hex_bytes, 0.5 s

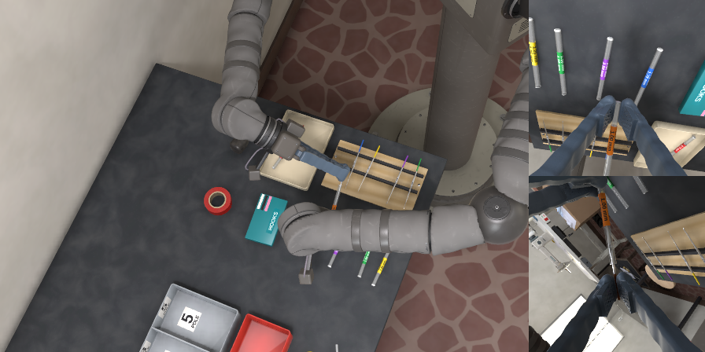R -43 1504 596, 80 50 -32, -22 75 62, 1. L -80 1567 491, 12 95 29, -93 0 38, 5. Camera 2447, -13 92 36, 99 13 0

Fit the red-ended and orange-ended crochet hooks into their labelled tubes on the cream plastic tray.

8068008088017F6801DE6800800800800800800FA9
